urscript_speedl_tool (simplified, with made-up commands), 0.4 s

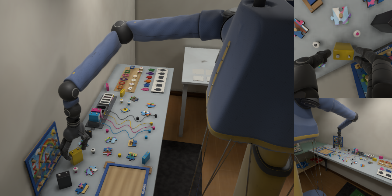R -354 968 1026, -8 100 2, -69 -4 -72, 71, tips 0 -47 177, 15 46 178, -15 46 178. Base. Camera 1842, 1 53 85, 100 -1 0

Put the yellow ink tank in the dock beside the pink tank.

speedl(in_tool([0.000, 0.000, 0.003, 0.00, 0.00, 0.00]), a=5)
rq_move(151)
set_thumb([0.000, 0.013, 0.000])
set_index([0.000, -0.014, 0.000])
set_middle([0.000, -0.014, 0.000])
set_base([0.000, 0.000, 0.000])
